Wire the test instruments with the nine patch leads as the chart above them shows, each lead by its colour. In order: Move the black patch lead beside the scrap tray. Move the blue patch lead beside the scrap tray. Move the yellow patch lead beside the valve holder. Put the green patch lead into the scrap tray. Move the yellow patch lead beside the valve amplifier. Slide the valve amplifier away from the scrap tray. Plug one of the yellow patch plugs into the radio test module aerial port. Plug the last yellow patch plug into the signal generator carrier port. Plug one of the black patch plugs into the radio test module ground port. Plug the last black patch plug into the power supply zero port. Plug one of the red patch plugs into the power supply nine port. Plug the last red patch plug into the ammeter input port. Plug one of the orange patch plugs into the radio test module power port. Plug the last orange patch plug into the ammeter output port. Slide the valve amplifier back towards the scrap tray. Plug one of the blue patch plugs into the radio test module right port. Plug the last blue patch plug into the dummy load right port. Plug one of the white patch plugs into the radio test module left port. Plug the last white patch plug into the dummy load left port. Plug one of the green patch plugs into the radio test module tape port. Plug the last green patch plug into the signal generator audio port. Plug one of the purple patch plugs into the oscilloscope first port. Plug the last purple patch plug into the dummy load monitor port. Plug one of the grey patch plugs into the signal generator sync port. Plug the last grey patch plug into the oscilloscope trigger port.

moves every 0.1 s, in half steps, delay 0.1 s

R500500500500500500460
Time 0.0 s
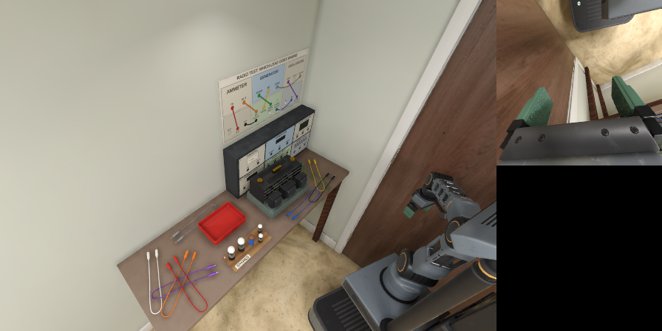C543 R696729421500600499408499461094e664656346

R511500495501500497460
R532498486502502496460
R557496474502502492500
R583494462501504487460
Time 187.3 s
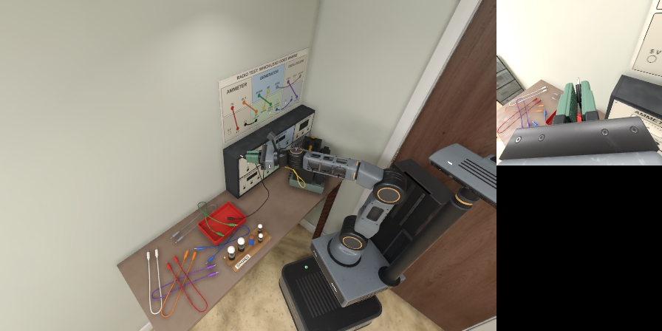C543 R501657443402508517516488598010e625655394

R491352530515508526500
R490364528514508524500
R496380519512506521500
R502400513510506519500
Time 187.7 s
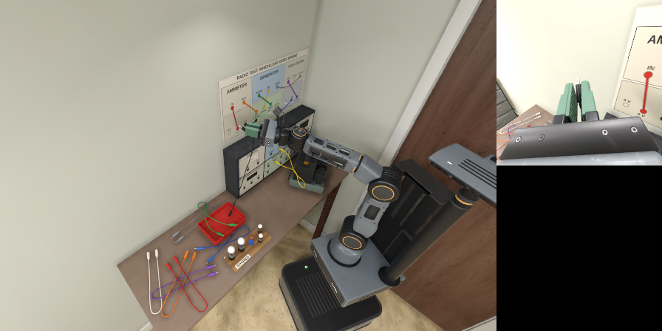C543 R500629448403489522524482595010e620655397

R500416514510506515500
R491436523508504512500
R482452531508504509500
R480462532508506509500
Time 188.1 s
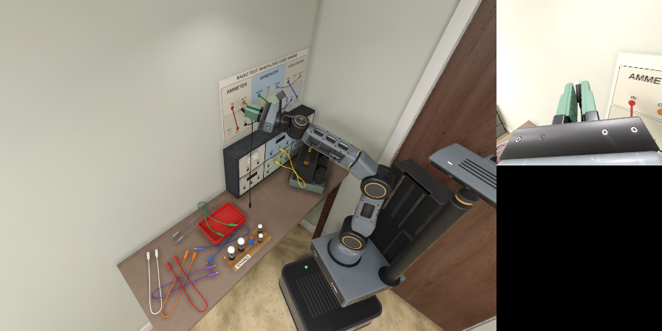C543 R499614453405479524529478593010e614655400

R482472527507506507500
R488482518503504505500
R495490511
hold
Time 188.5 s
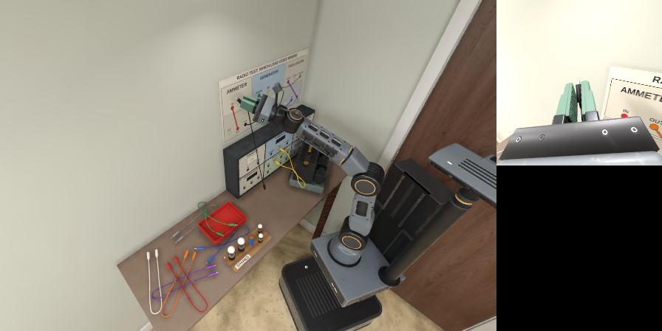C543 R496610457407475526532476592010e610656403

hold
hold
hold
hold
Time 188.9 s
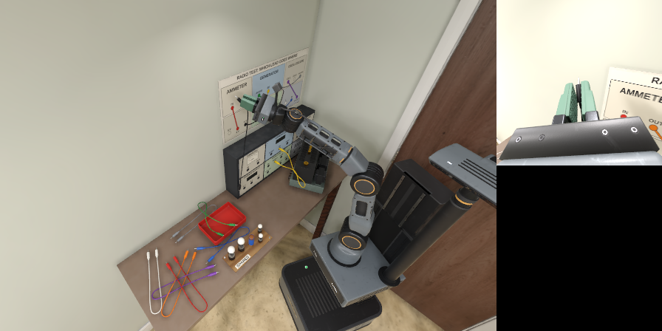C543 R496609457407475526532477592010e609656403

hold
hold
hold
hold
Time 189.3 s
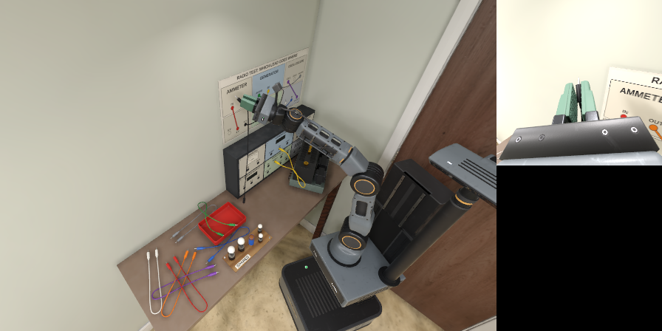C543 R496609457407475526532476592010e609656403

hold
hold
hold
hold
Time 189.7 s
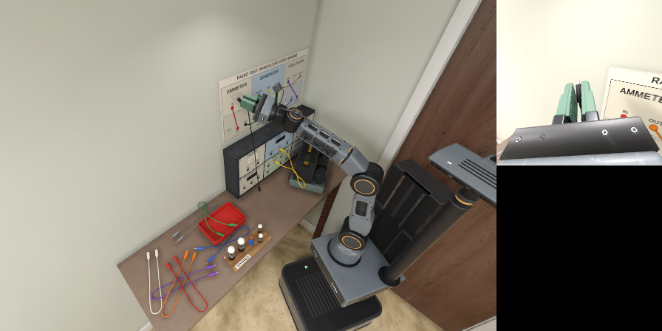C543 R496609457407475526532476592010e609656403

hold
hold
hold
hold
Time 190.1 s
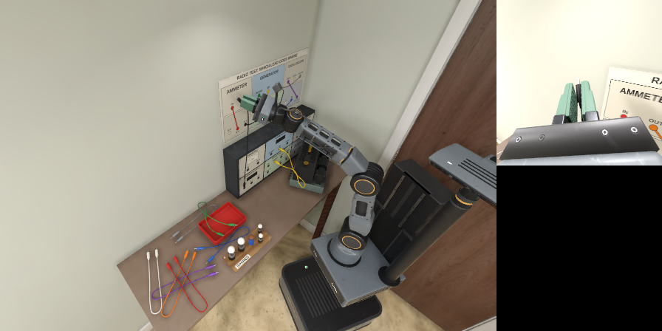C543 R496609457407475526532476592010e609656403

hold
hold
hold
hold
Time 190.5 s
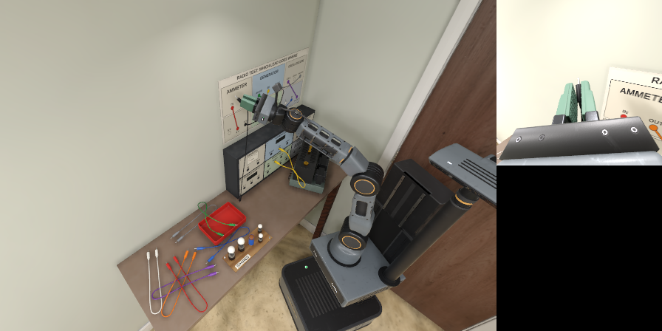C543 R496609457407475526532476592010e609656403

hold
hold
hold
hold
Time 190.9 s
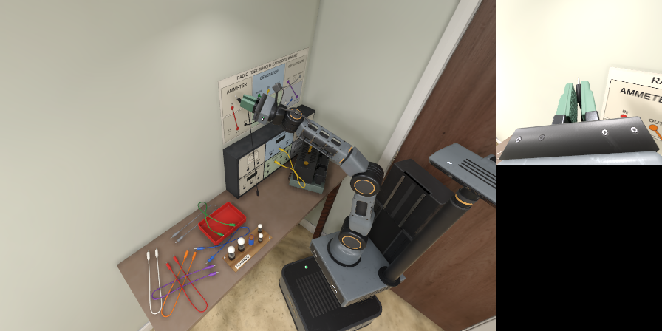C543 R496609457407475526532476592010e609656403

hold
hold
hold
hold
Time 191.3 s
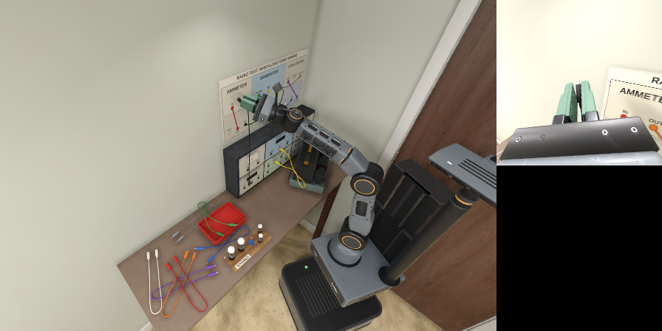C543 R496609457407475526532476592010e609656403

hold
hold
hold
hold
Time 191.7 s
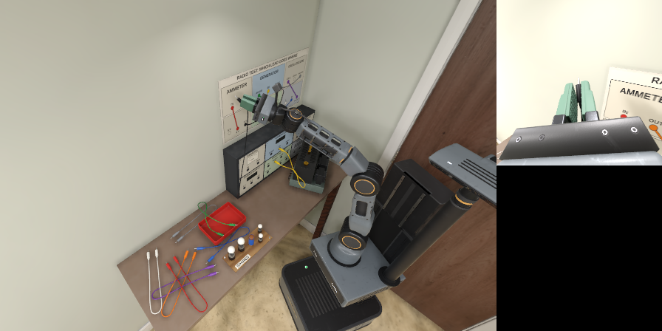C543 R496609457407475526532476592010e609656403

hold
hold
hold
hold
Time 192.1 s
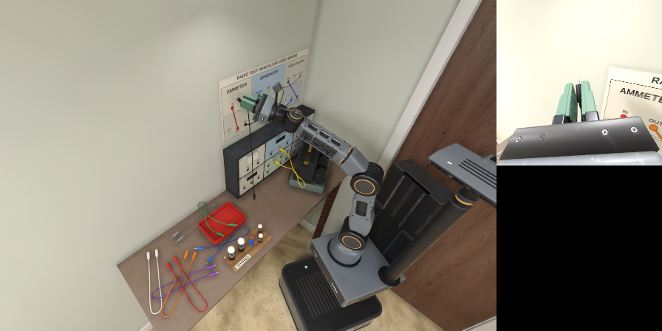C543 R496609457407475526532476592010e609656403

hold
hold
hold
hold
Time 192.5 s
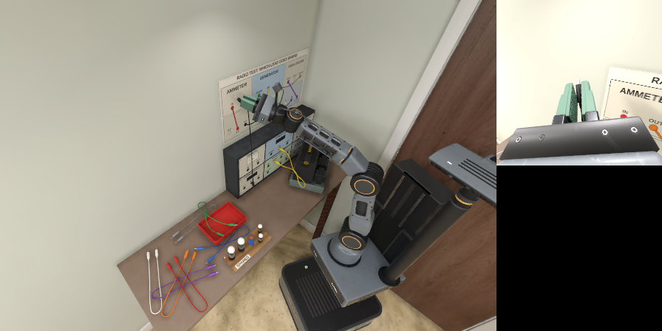C543 R496609457407475526532476592010e609656403

hold
hold
hold
hold
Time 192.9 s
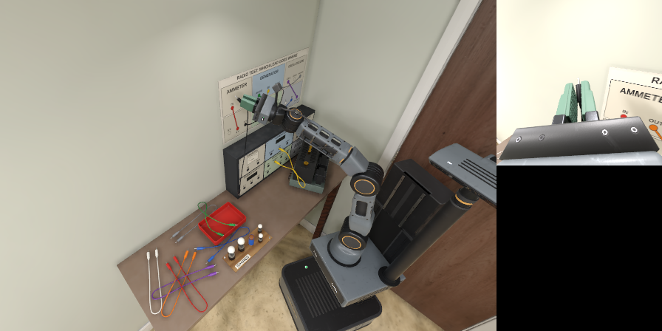C543 R496609457407475526532476592010e609656403

hold
hold
hold
hold
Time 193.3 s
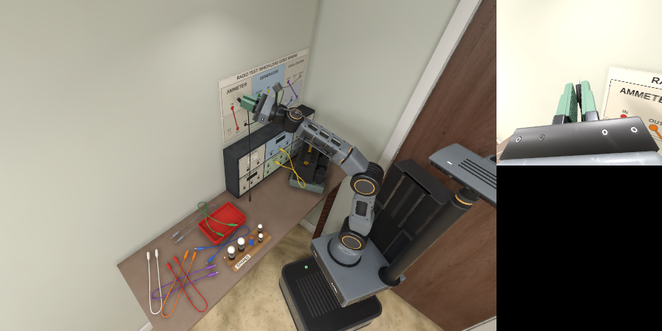C543 R496609457407475526532476592010e609656403

hold
hold
hold
hold
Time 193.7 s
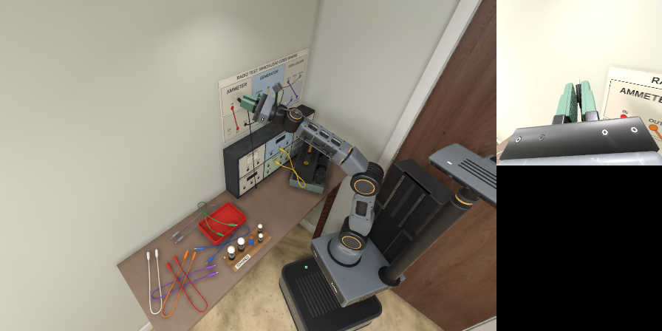C543 R496609457407475526532476592010e609656403

hold
hold
hold
hold
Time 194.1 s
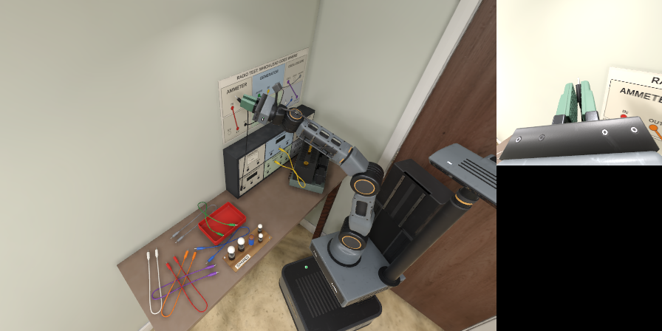C543 R496609457407475526532476592010e609656403

hold
hold
hold
hold
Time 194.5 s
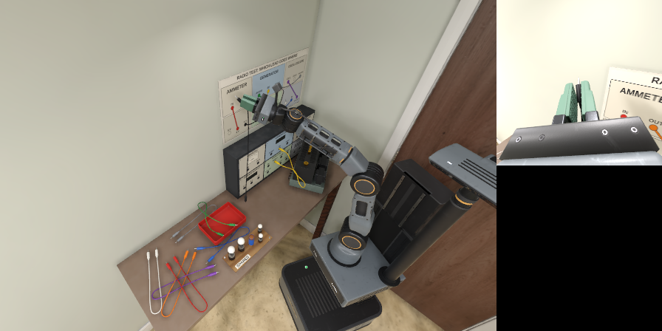C543 R496609457407475526532476592010e609656403

hold
hold
hold
hold
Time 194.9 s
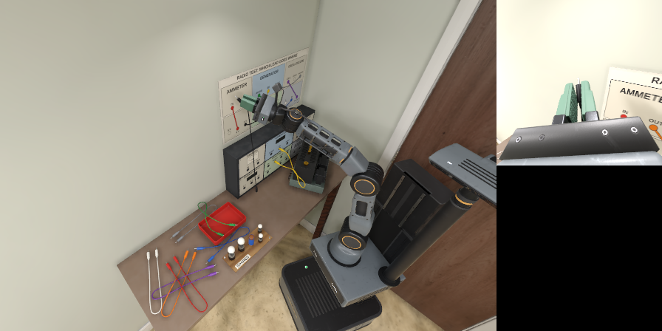C543 R496609457407475526532476592010e609656403

hold
hold
R501524502497504495500
R501552504493506490500
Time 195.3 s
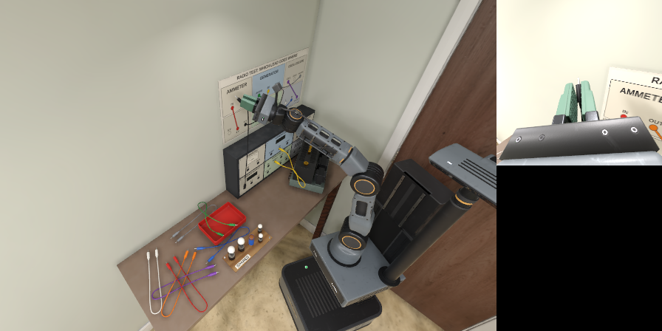C543 R496611457407476527533477592010e610656403

R504582507489510483500
R508606509487512480500
R520622508486516478500
R531632511485518477500
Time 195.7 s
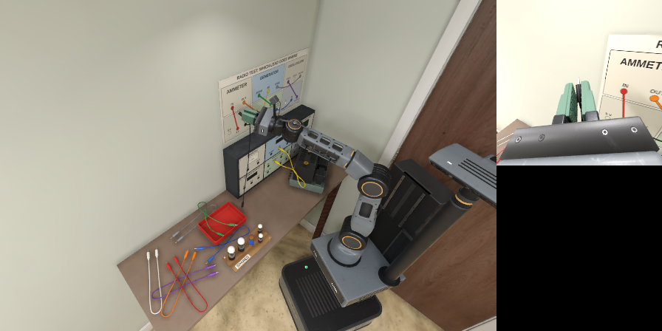C543 R498631459408491537538480590010e616655399

R547630510487518477500
R559626509488518479500
R565626508490518478500
R567626506491518479500
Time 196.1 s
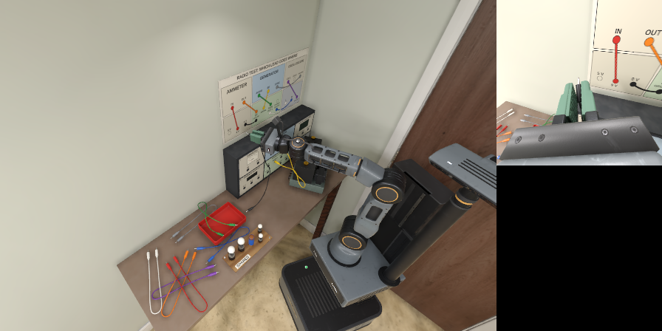C543 R510657460413508549547481586010e627656393

R563628509490518481500
R562632510490516481500
R555634514490516481500
R553634522492518481500
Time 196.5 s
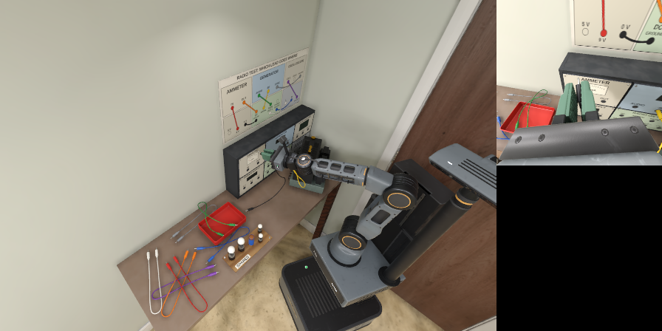C543 R523684461422524558554480582010e633657389

R551630534494520480500
R551630545495522477500
R552626554495522474500
R554624560497522473500
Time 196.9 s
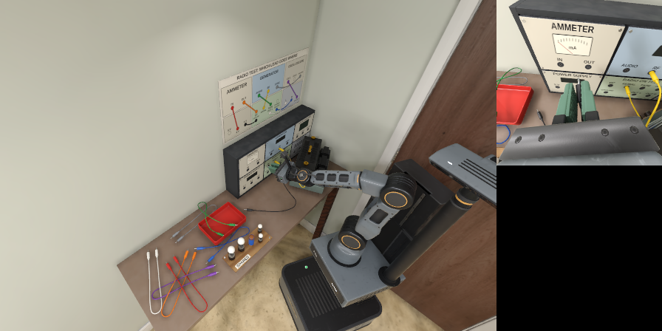C543 R534711469436537567562474574010e628656391

R554620560497522473500
R556620559497520473500
R555620562498518475500
R542610563498516479500
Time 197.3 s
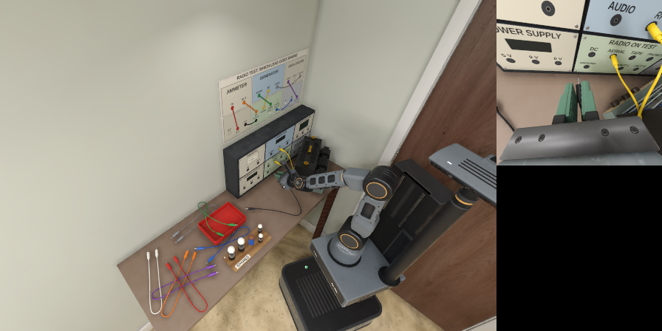C543 R544733480452548573566465566010e619655397

R499578568500510486500
R457540569
R445516558
R458506542
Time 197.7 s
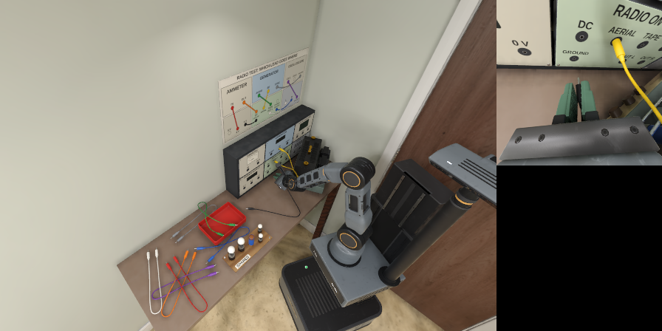C543 R541747495461552576567459562010e602660415

R475500521
hold
hold
hold
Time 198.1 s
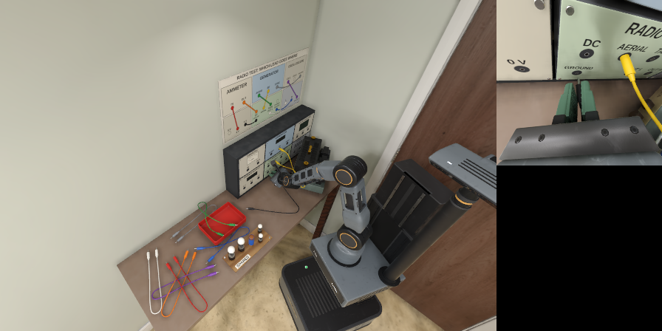C543 R538747498461552576566459562010e600661418

R498498501497500499500
R494498502496498498500
R493498504
R494500506
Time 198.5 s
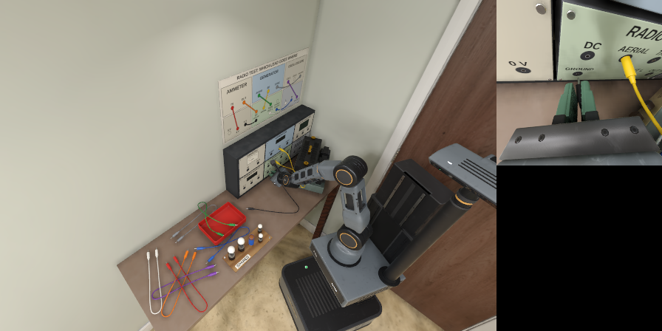C543 R537747498460553575566459564010e599661418

R494500506
R494500506
R493500507
R494500506
